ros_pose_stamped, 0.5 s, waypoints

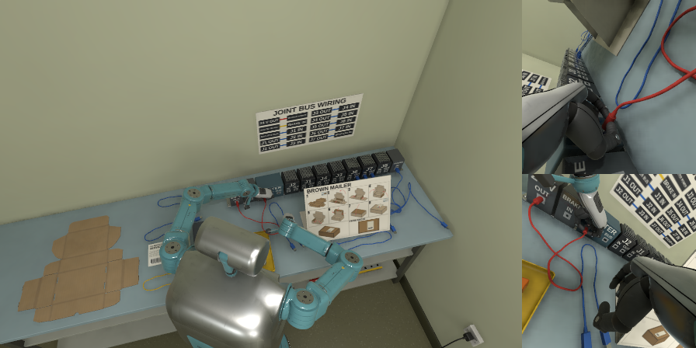R 476 -39 92, 0 1 -100, 98 20 0, 17, tips 17 25 106, 17 69 107, 6 43 74. L 635 146 31, 25 17 -95, -55 84 0, 2, tips 18 -34 106, 19 -57 108, 6 -45 63. Base. Camera -273 -296 1492, 57 28 -78, 39 -92 -5
right_pose: {position: {x: 0.4762, y: -0.0388, z: 0.0915}, orientation: {x: -0.631, y: -0.776, z: -0.003, w: 0.003}}
right_gripper: {position: 0.0165}
right_thumb: {thumb_x: 0.0170, thumb_y: 0.0246, thumb_z: 0.1063}
right_index: {index_x: 0.0174, index_y: 0.0690, index_z: 0.1071}
right_middle: {middle_x: 0.0064, middle_y: 0.0431, middle_z: 0.0737}
left_pose: {position: {x: 0.6350, y: 0.1463, z: 0.0313}, orientation: {x: -0.282, y: 0.947, z: 0.045, w: 0.144}}
left_gripper: {position: 0.0017}
left_thumb: {thumb_x: 0.0181, thumb_y: -0.0342, thumb_z: 0.1057}
left_index: {index_x: 0.0185, index_y: -0.0570, index_z: 0.1079}
left_middle: {middle_x: 0.0065, middle_y: -0.0448, middle_z: 0.0628}
base: {forward: 0.0000, left: 0.0000, turn_left: 0.000}

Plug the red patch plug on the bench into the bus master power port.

right_pose: {position: {x: 0.4766, y: -0.0384, z: 0.0915}, orientation: {x: -0.631, y: -0.776, z: -0.003, w: 0.003}}
right_gripper: {position: 0.0171}
right_thumb: {thumb_x: 0.0169, thumb_y: 0.0246, thumb_z: 0.1063}
right_index: {index_x: 0.0173, index_y: 0.0688, index_z: 0.1074}
right_middle: {middle_x: 0.0064, middle_y: 0.0435, middle_z: 0.0730}
left_pose: {position: {x: 0.6380, y: 0.1493, z: 0.0313}, orientation: {x: -0.282, y: 0.947, z: 0.046, w: 0.146}}
left_gripper: {position: 0.0000}
left_thumb: {thumb_x: 0.0194, thumb_y: -0.0498, thumb_z: 0.0971}
left_index: {index_x: 0.0221, index_y: -0.0410, index_z: 0.0964}
left_middle: {middle_x: 0.0065, middle_y: -0.0444, middle_z: 0.0630}
base: {forward: 0.0000, left: 0.0001, turn_left: 0.000}
